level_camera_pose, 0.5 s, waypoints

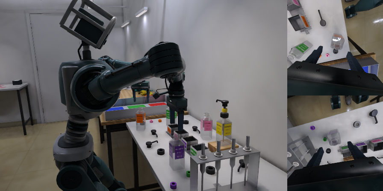R 130 318 866, 0 100 0, -25 0 97, 78. L -26 317 1343, 1 100 1, -97 1 23, 78. Base. Camera 524, -1 21 98, 100 4 0
R532580467500600500475500597078 L493579586501600501403501523078 B500500500

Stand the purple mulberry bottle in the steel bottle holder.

R533583466500600500475500597078 L492583586500600501402500521078
